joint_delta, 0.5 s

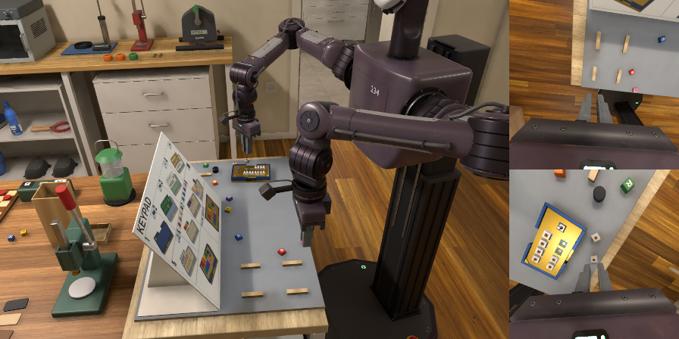R joints 116 75 -127 117 -76 0 -71, 388 -347 63, 0 0 -100, 36 -93 0, 13. L joints 136 58 -128 121 -81 21 -44, 408 269 190, 0 0 -100, -18 -98 0, 10. Torso joints 685. Base. Camera 668 855 800, -20 -81 -56, -96 26 -3

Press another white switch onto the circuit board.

R453488489483549473493500 L500500500500500499500501 B500500500
